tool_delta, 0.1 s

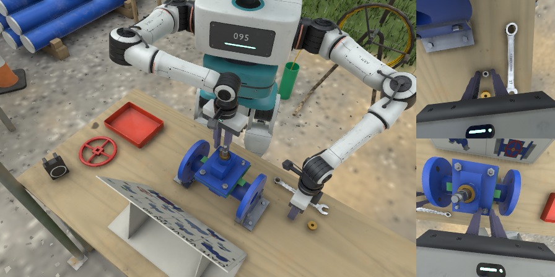R 65 789 602, 0 100 0, -81 0 58, 24. L 320 948 451, 0 100 0, 59 0 81, 32. Base. Camera 962, 2 78 63, 100 -3 0

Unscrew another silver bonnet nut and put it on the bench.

R501499507500500500500 L500500500 B500500500
